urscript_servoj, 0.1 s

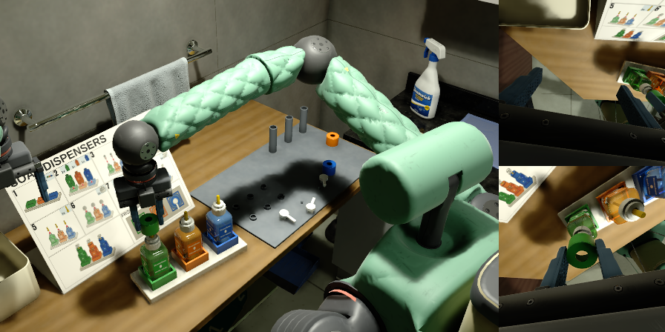R joints 116 -2 -90 97 -65 86 -66, 532 319 1016, 1 0 -100, -28 -96 0, 40. L joints 137 76 -106 105 -71 115 -148, 598 557 1137, 0 0 -100, 0 -100 0, 110. Torso joints 460. Camera -268 643 1776, 64 -48 -59, -61 -80 -1
servoj([2.0270, -0.0341, -1.5733, 1.6860, -1.1324, 1.5014, -1.1548]) # right
rq_move(163) # right
servoj([2.3964, 1.3184, -1.8540, 1.8316, -1.2354, 2.0135, -2.5821]) # left
rq_move(0) # left
set_torso([0.460])

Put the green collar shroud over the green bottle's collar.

servoj([2.0187, -0.0369, -1.5955, 1.6971, -1.1425, 1.4780, -1.0854]) # right
rq_move(179) # right
